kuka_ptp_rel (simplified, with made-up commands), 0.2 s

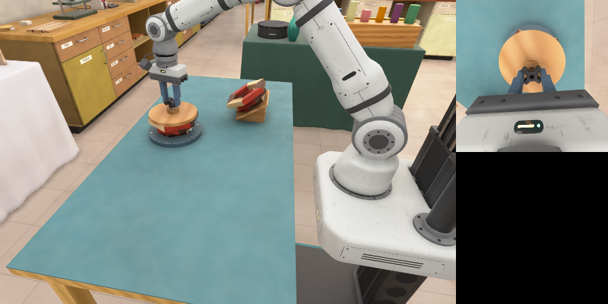R joints 13 34 81 0 64 -89, 652 -133 123, 0 0 -100, 97 -23 0, 34. Torso joints 434. Base. Camera 313 629 513, 16 -79 -59, -98 -19 0

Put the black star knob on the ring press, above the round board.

PTP_REL {A1 0.00, A2 -0.08, A3 -0.02, A4 -0.02, A5 0.06, A6 23.85}
GRIP(0.7)
